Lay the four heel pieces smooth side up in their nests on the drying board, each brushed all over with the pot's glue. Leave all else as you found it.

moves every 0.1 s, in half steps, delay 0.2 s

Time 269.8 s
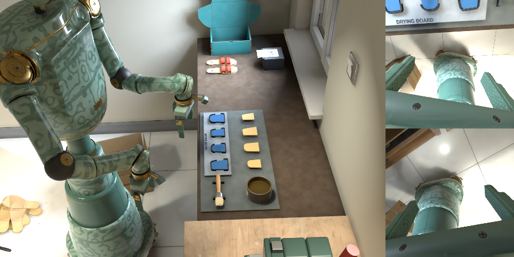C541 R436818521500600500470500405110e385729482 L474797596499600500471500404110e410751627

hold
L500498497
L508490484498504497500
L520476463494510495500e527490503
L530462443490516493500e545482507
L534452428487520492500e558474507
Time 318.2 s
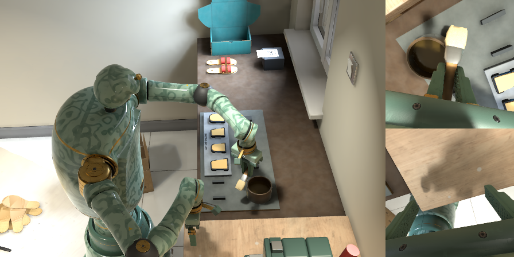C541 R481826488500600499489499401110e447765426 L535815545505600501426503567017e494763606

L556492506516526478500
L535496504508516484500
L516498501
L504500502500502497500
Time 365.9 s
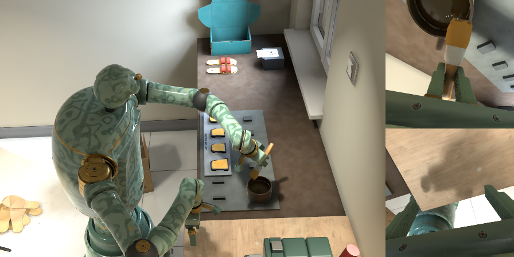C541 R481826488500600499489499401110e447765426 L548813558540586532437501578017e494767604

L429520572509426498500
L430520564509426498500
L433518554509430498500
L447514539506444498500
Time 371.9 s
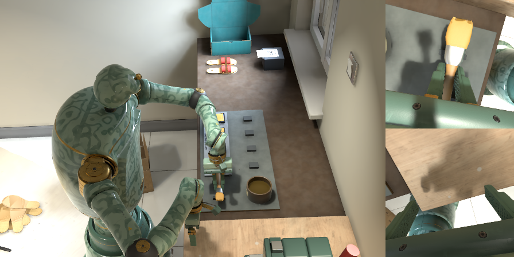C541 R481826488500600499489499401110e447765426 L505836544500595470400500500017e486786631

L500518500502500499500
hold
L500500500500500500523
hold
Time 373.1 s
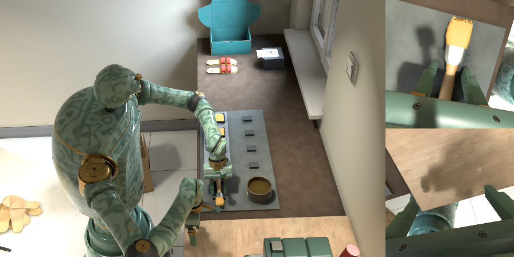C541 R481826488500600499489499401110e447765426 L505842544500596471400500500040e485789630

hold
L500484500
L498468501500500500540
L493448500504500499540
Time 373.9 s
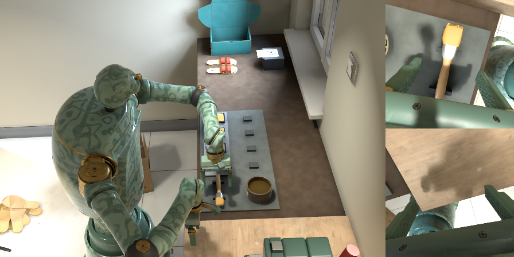C541 R481826488500600499489499401110e447765426 L502829544500597476400500500105e489782629

L456426505529500499500
L466444505523500501500
L478464504514500502500
L490484503507500502500
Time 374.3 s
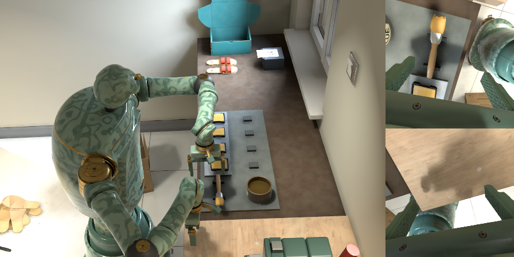C541 R481826488500600499489499401110e447765426 L493812545501600495400501500110e494761621

hold
hold
L500498500
hold
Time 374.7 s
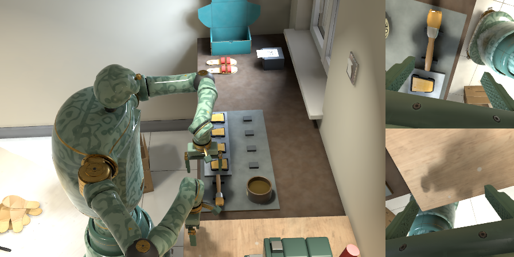C541 R481826488500600499489499401110e447765426 L491809546500600500400500500110e495755618

hold
hold
hold
hold
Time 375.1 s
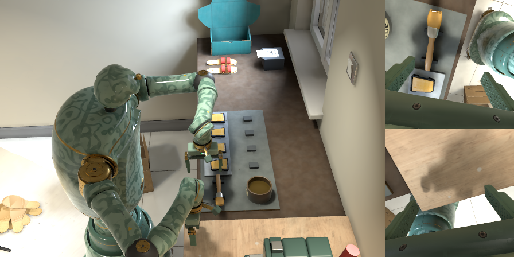C541 R481826488500600499489499401110e447765426 L492809546500600500400500500110e495755618

hold
hold
hold
hold
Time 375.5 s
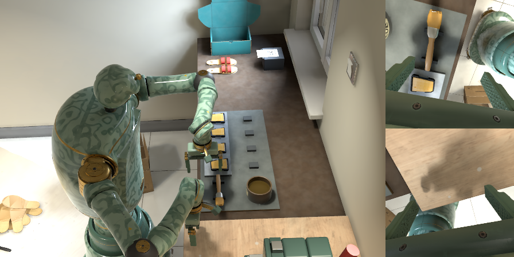C541 R481826488500600499489499401110e447765426 L492809546500600500400500500110e495755618

hold
hold
hold
hold
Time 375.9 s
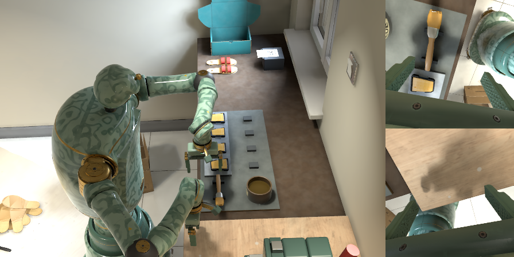C541 R481826488500600499489499401110e447765426 L492809546500600500400500500110e495755618

done
